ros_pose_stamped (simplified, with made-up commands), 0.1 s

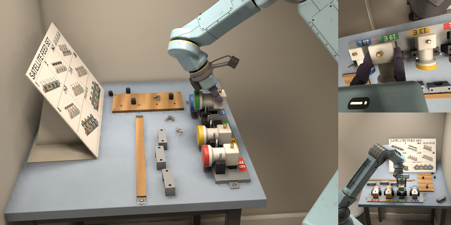R 542 -18 124, -39 -34 -85, -67 75 1, 43. Base. Camera -3 929 692, 53 -69 -49, -80 -61 -1
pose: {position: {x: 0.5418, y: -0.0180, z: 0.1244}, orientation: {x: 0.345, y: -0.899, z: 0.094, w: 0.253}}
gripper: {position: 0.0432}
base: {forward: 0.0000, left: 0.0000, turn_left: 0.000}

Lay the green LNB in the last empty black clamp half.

pose: {position: {x: 0.5417, y: -0.0180, z: 0.1191}, orientation: {x: 0.344, y: -0.899, z: 0.094, w: 0.253}}
gripper: {position: 0.0333}
base: {forward: 0.0000, left: 0.0001, turn_left: 0.000}
